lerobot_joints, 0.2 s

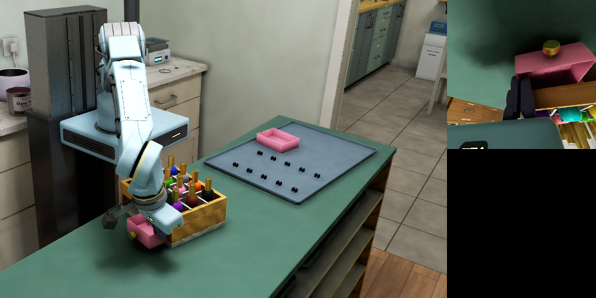R joints 46 60 5 65 -11 74 -144, 552 -400 926, 6 26 -96, -97 26 0, 2. Torso joints 580. Base. Camera 1105 -1088 1524, -47 78 -41, 84 54 7
{"j1.pos": 45.8, "j2.pos": 59.6, "j3.pos": 5.4, "j4.pos": 65.4, "j5.pos": -10.8, "j6.pos": 74.2, "j7.pos": -143.6, "grip.pos": 3, "t1.pos": 579.8, "forward.pos": 0.0, "left.pos": 0.0, "turn_left.pos": 0.0}

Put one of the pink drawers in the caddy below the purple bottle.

{"j1.pos": 45.6, "j2.pos": 59.3, "j3.pos": 5.5, "j4.pos": 66.2, "j5.pos": -10.5, "j6.pos": 73.6, "j7.pos": -143.3, "grip.pos": 0, "t1.pos": 579.8, "forward.pos": 0.0, "left.pos": 0.0, "turn_left.pos": 0.0}
